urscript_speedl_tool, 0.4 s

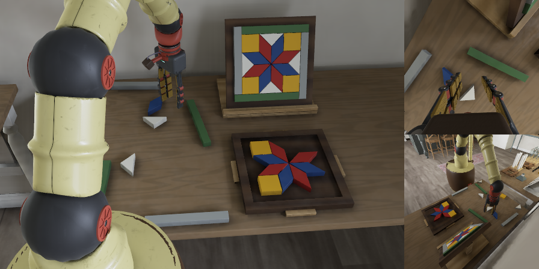R -94 796 994, 0 100 -1, 69 -1 -72, 53. Base. Camera 870, 0 70 72, 100 0 0

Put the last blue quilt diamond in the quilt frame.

speedl(in_tool([-0.048, -0.151, 0.011, 0.00, 0.00, 0.05]), a=5)
rq_move(152)
set_base([0.000, 0.000, 0.000])
